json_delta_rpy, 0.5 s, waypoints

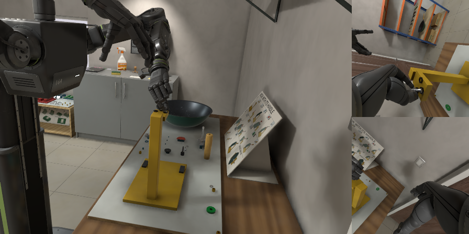R 432 -308 464, 0 0 -100, 100 0 0, 81, tips 13 -10 103, 18 89 104, 3 90 105, -11 90 102, -24 88 86. L 484 -101 305, 50 -17 -85, 14 98 -11, 5, tips 12 -27 105, 13 -52 105, 5 -36 59, -9 -34 53, -18 -34 47. Base. Camera 609 -833 538, -12 94 -33, 99 15 8

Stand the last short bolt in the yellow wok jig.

{"right": {"position": {"x": -0.1, "y": -0.1, "z": 0.0}, "rotation": {"roll": -0.1, "pitch": 0.0, "yaw": 0.0}}, "left": {"position": {"x": 1.0, "y": 4.7, "z": 20.4}, "rotation": {"roll": 0.1, "pitch": 0.1, "yaw": -0.5}, "grip": 0.08, "thumb": {"thumb_x": 0.1, "thumb_y": 0.8, "thumb_z": 0.0}, "index": {"index_x": -0.3, "index_y": -1.1, "index_z": 0.0}, "middle": {"middle_x": 0.0, "middle_y": 0.0, "middle_z": 1.7}, "ring": {"ring_x": 0.0, "ring_y": 1.1, "ring_z": 3.0}, "little": {"little_x": 0.7, "little_y": 0.1, "little_z": 2.6}}}
